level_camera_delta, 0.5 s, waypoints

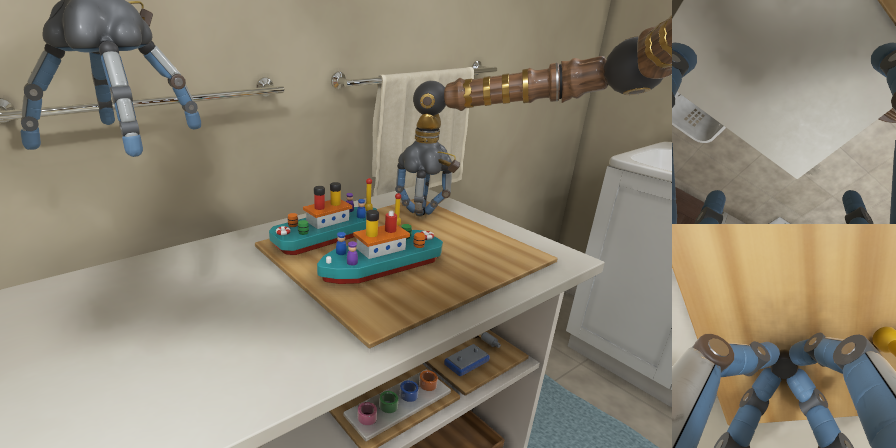R 224 471 1139, -1 100 0, -96 -1 29, 19, tips 0 -20 178, 21 0 178, -1 19 178, -18 0 178. L -319 154 678, 0 100 0, 85 0 53, 195, tips 0 110 179, 110 0 179, 0 -110 179, -110 0 179. Camera 501, 0 42 91, 100 0 0

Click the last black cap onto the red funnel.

R496451491500500500485t500524484i467500477m501465475r534500475 L500500500
